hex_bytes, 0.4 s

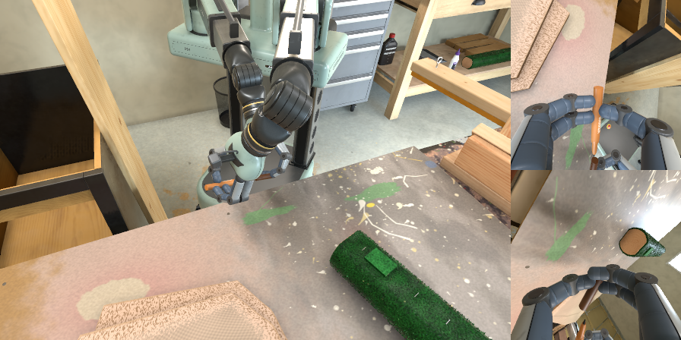R 41 546 544, 25 68 -69, 83 -51 -21, 0, tips 0 -9 129, 12 -1 127, -12 9 131. L -76 485 458, -51 85 11, -45 -38 81, 4, tips 0 12 129, 12 -9 131, -12 -9 131. Camera 657, 0 69 72, 100 0 0

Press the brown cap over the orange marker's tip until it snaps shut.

81D7BA7F07F385866BFFF800800800800800800800800800770813836800800800FFF800800800800800800800800800
